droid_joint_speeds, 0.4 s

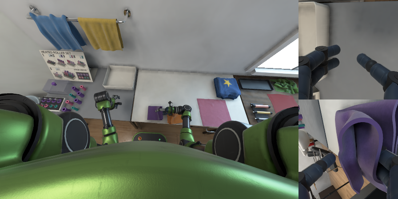R joints 14 -8 74 88 -104 66, 356 -66 835, 0 81 -59, 0 -59 -81, 40, tips 0 -29 146, 12 28 147, -12 28 147. L joints 19 -15 118 3 -108 -22, 419 294 906, 58 -9 -81, -81 -1 -59, 26, tips 0 22 145, 12 -21 147, -12 -21 147. Torso joints 718. Base. Head 3 66. Camera 91 3 1701, 41 2 -91, 5 -100 0

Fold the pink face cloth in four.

[0.00, -0.02, 0.05, 0.01, 0.00, 0.03, 0.69, 0.000, 0.000, 0.000, 0.000, 0.000, 0.000, 0.000, -0.003, 0.000, 0.00, 0.00, 0.00, 0.00, 0.00, 0.00, 0.79, 0.000, 0.000, 0.000, 0.000, 0.000, 0.000, 0.000, 0.000, 0.000, 0.000, 0.000, 0.000, 0.000, 0.00, 0.00]
